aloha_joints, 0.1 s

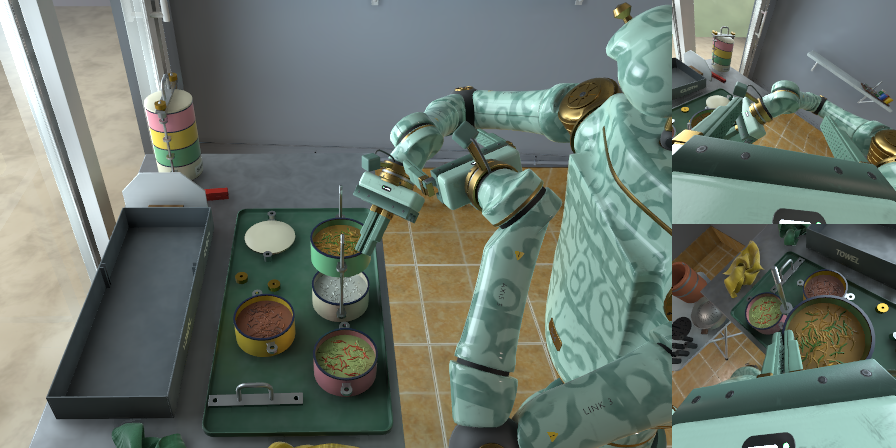R joints 59 53 -52 130 -138 75 -5, 475 -123 180, 43 55 -71, 78 -63 -1, 4. L joints 72 16 -46 136 77 -78 -115, 363 -92 394, 26 -94 -24, -92 -32 24, 110. Torso joints 291. Base. Camera 545 688 906, -2 -77 -64, -100 2 0
[1.250, 0.282, -0.810, 2.377, 1.346, -1.359, -2.004, 1.00, 1.024, 0.933, -0.901, 2.262, -2.405, 1.315, -0.091, 0.04, 0.291, 0.000, 0.000, 0.000]

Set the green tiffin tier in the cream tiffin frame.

[1.250, 0.282, -0.810, 2.378, 1.346, -1.359, -2.003, 1.00, 0.943, 0.933, -0.924, 2.244, -2.459, 1.240, -0.088, 0.00, 0.291, 0.000, 0.000, 0.000]
